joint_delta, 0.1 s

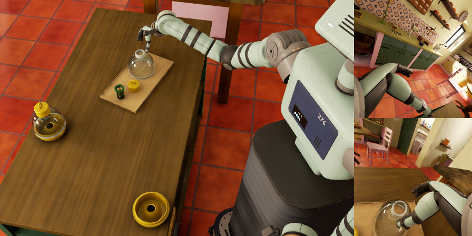R joints 9 42 44 73 37 -79 70, 357 -747 954, 36 3 -93, 11 -99 0, 68, tips 13 -1 105, 18 80 105, 3 80 106. L joints 9 9 7 141 42 -97 125, 453 230 1129, 70 -66 -28, -60 -75 28, 81, tips 13 10 103, 18 -89 104, 3 -89 105. Torso joints 340. Base. Camera 600 435 1987, -19 -58 -79, -95 32 0

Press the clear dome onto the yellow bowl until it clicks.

R509498489473486528495492t500504500i500494500m501496500 L500500499499499500500500 B500500500
